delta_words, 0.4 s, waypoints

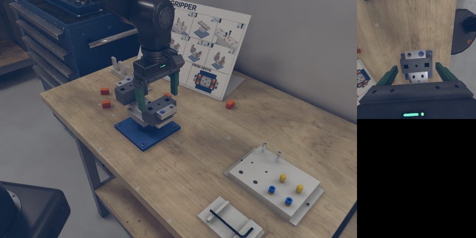R -57 436 632, 0 100 0, -74 0 -67, 102. Base. Camera 1386, 0 63 78, 100 1 0

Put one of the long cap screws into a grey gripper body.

R right 59 up 9 near 18 ccw 20 close 40
